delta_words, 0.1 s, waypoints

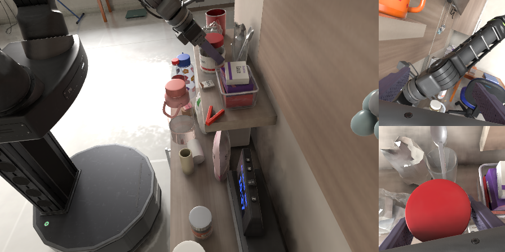R 42 390 729, 58 80 15, 26 0 -96, 79. L -129 147 803, 27 12 -95, -95 -11 -28, 110. Camera 766, -7 70 71, 99 10 0

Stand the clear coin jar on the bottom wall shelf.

R right 9 down 20 away 3 tipaway 0 close 10 L left 1 near 1 tipaway 0
